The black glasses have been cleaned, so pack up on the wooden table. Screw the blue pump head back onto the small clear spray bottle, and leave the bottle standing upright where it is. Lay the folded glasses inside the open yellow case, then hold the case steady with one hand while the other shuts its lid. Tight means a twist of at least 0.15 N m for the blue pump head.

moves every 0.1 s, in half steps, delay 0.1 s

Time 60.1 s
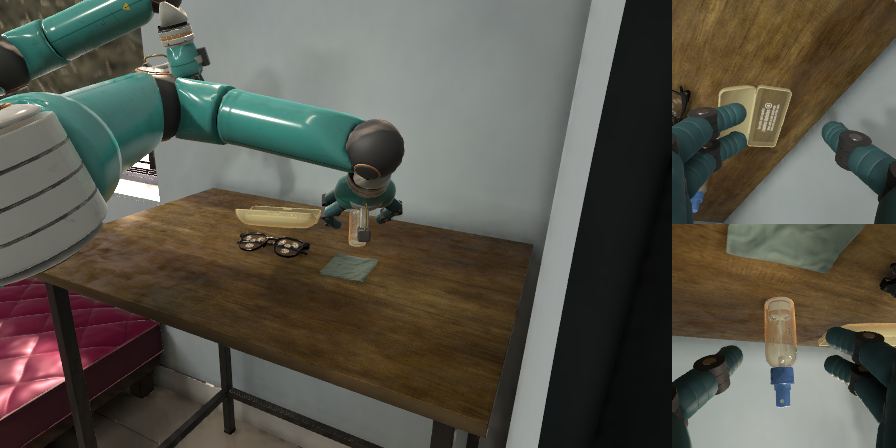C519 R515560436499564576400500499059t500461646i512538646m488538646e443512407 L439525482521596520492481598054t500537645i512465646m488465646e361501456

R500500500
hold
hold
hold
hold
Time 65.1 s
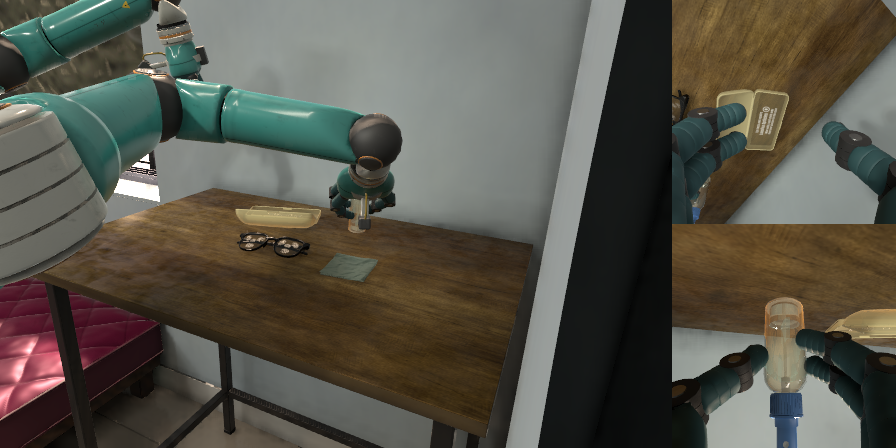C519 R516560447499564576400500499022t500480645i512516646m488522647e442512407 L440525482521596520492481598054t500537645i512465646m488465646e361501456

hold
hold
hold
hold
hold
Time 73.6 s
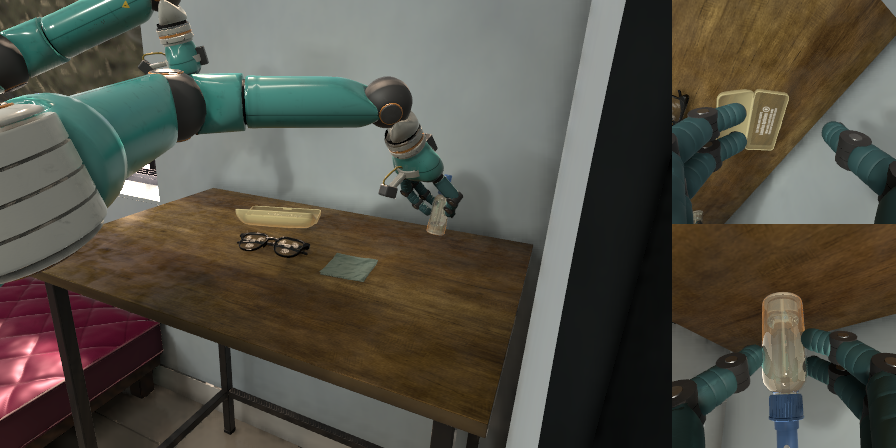C519 R559557441557577527455502589026t500478645i512520646m488521647e452515407 L439525482521596520492481598054t500537645i512465646m488465646e361501456

R585502485504568483500
R581504487507564481500
R568512488507554481500
R551524492507540484500
R528530497505522490500
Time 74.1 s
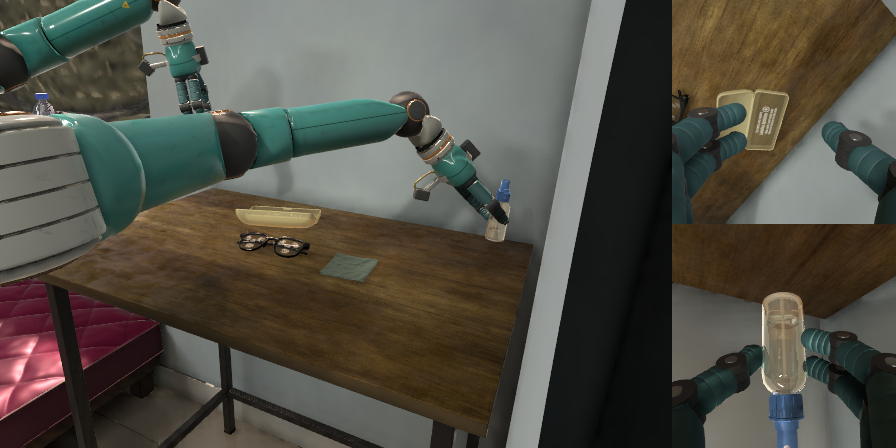C519 R579559437575566494507501600026t500478645i512520646m488521647e470528403 L440525482521596520492481598054t500537645i512465646m488465646e361501456

R511532498i500495499m500490497
R500526500
R498522501
hold
R500504500
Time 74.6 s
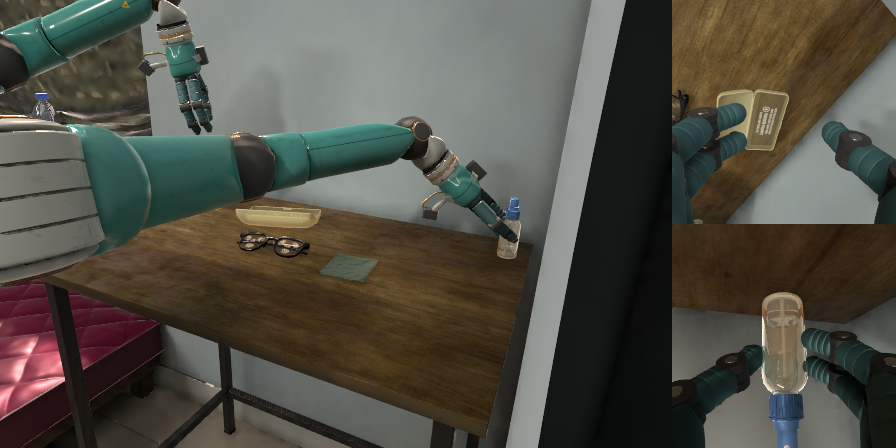C519 R580565437576565492510500599026t500478645i512520646m488521647e472532402 L440525482521596520492481598054t500537645i512465646m488465646e361501456

hold
hold
hold
Rt500506498i500497499m500494498
Rt500501500i500499500m500498500
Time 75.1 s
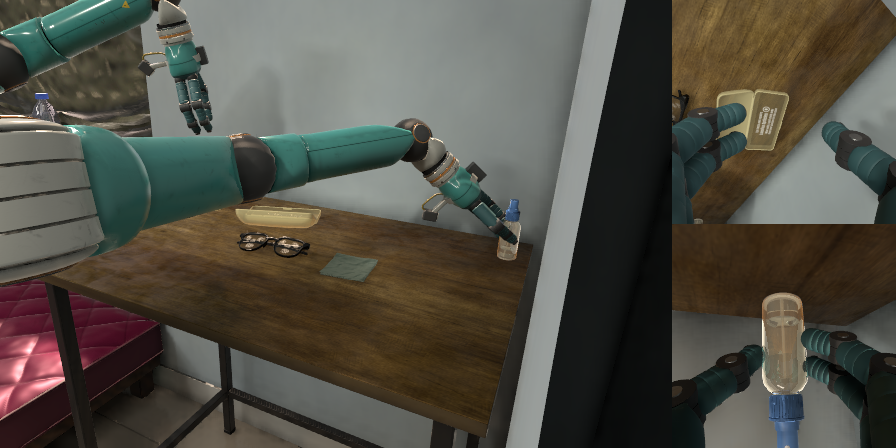C519 R580565437576565493510500599026t500478645i512520646m488521647e472532402 L439525482521596520492481598054t500537645i512465646m488465646e361501456

Rt500499500i500501500m500501500
Rt500498500i500503500m500502500
Rt500497500i500504500m500503500
Rt500495500i500506500m500506500
Rt500493500i500508500m500508500
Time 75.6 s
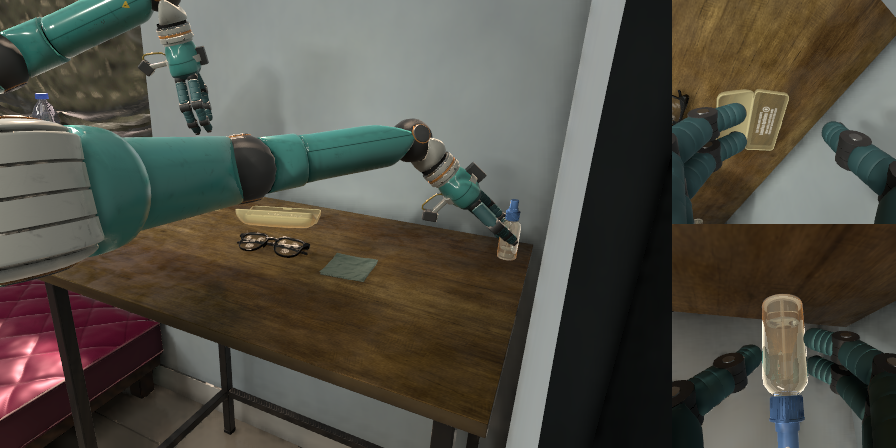C519 R580566437575565493510500599034t500474646i512524646m488525647e472532402 L439525482521596520492481598054t500537645i512465646m488465646e361501456

hold
Rm500503499
hold
hold
hold
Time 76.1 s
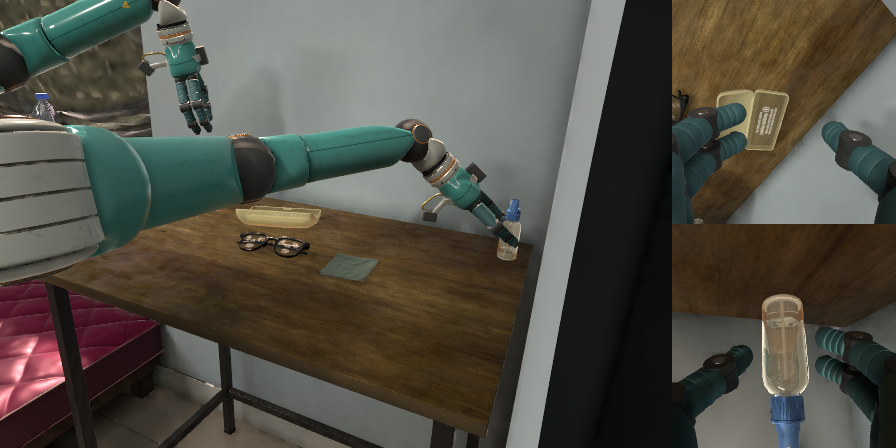C519 R580566437576565493510500599045t500468646i512530646m488531646e472532402 L439525482521596520492481598054t500537645i512465646m488465646e361501456

hold
hold
hold
hold
hold
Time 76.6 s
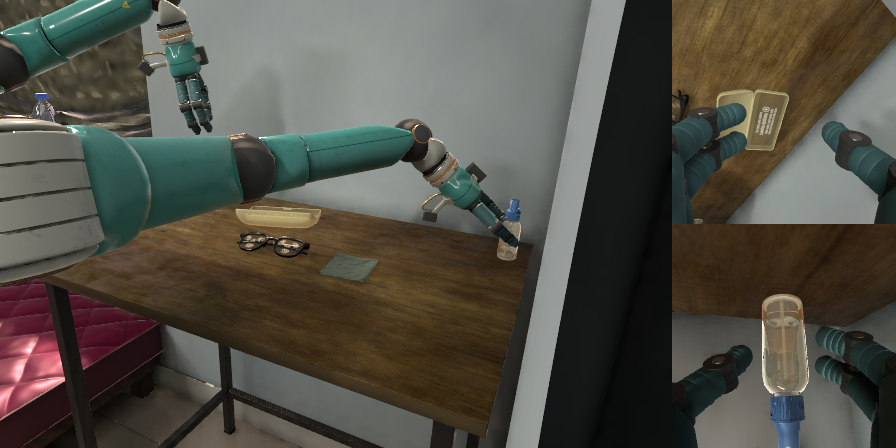C519 R580566437576565493510500599045t500468646i512531646m488531646e472532402 L439525482521596520492481598054t500537645i512465646m488465646e361501456

hold
hold
hold
hold
R460482504t500502500i500499500m500499500
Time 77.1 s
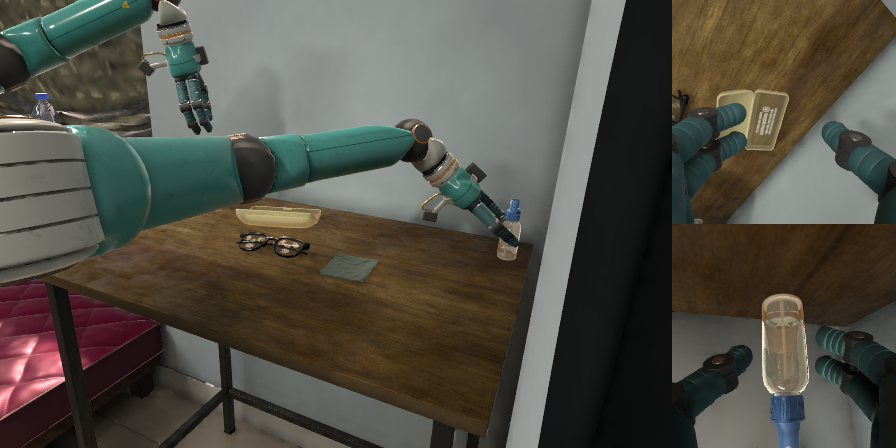C519 R580566437576565493510500599045t500468646i512531646m488531646e472532402 L439525482521596520492481598054t500537645i512465646m488465646e361501456

R419466506502500503500t500510500i500490500m500491500
R398470506509500511500t500512500i500489500m500489500
R398486499517500520500t500511500i500489500m500489500e403466515
R399496497522500524500t500505500i500495500m500496500e409462509
R397496498520500525500t500501500i500499500e418460504
